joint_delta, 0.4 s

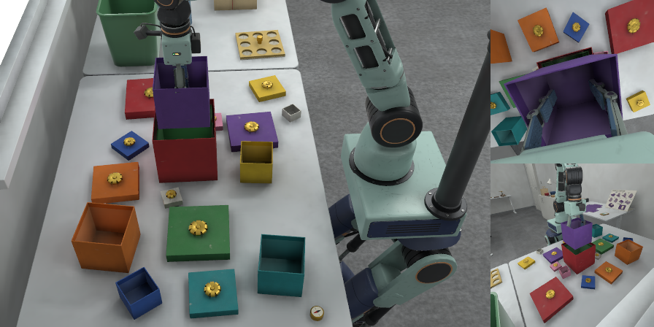R joints 3 21 -21 93 7 67 -27, 491 -165 1022, 0 -1 -100, 2 -100 1, 79. Torso joints 305. Base. Camera 390 899 1857, -3 -70 -71, -100 5 0

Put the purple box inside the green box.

R505516507521511466491502 B500500500
